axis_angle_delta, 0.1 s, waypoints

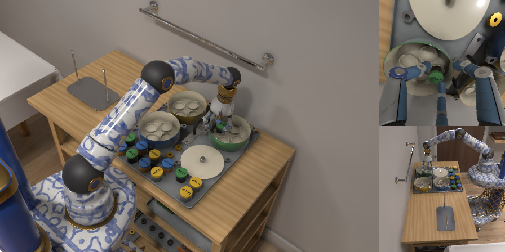R 636 -72 87, 1 9 -100, 8 99 9, 51, tips 0 -33 146, 29 17 146, -29 17 146. Base. Camera -269 -582 1121, 57 41 -71, 62 -78 5

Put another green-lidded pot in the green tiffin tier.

position: -5.1 -0.1 0.1; rotation: -0.21 0.18 -0.96 5.7; gripper: 5.1; thumb: 0.0 -0.1 0.0; index: 0.0 0.0 0.0; middle: 0.0 0.0 0.0
base: 0.0 0.0 0.0
